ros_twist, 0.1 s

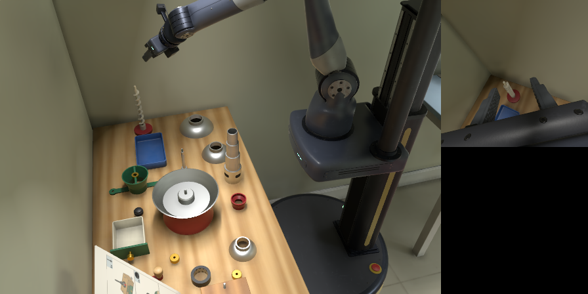R 584 -230 338, 43 -60 -67, -78 -63 6, 56. Camera 533 939 942, -10 -74 -66, -99 15 -3

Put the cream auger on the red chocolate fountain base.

twist: {linear: {x: 0.125, y: -0.063, z: -0.065}, angular: {x: 0.59, y: 0.30, z: 0.06}}
gripper: {position: 0.056}
